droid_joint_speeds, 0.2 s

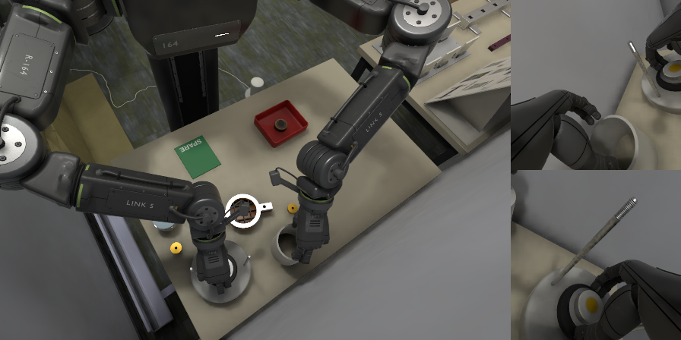R joints 84 31 -109 95 42 -65 93, 578 -109 50, 0 0 -100, 99 -16 0, 47, tips 12 9 104, 20 71 105, 5 65 104, -8 35 48, -18 34 45. L joints 98 29 -116 95 60 -44 64, 587 61 117, 0 -1 -100, -94 35 0, 52, tips 12 -7 104, 20 -71 106, 6 -72 105, -8 -34 55, -17 -33 50. Torso joints 716. Base. Camera 640 -125 722, -35 24 -90, 38 92 10

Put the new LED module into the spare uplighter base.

[0.00, 0.00, 0.00, 0.01, 0.00, 0.00, 0.00, 0.40, -0.001, 0.015, 0.000, 0.002, -0.020, 0.000, 0.000, 0.010, 0.002, 0.000, -0.008, 0.018, -0.004, 0.001, -0.006, 0.00, 0.00, 0.00, 0.01, 0.00, 0.00, 0.00, 0.36, 0.000, 0.000, 0.000, 0.000, 0.000, 0.000, 0.000, 0.000, 0.000, 0.000, 0.000, 0.000, 0.000, 0.000, 0.000, 0.000, 0.000, 0.000, 0.00]
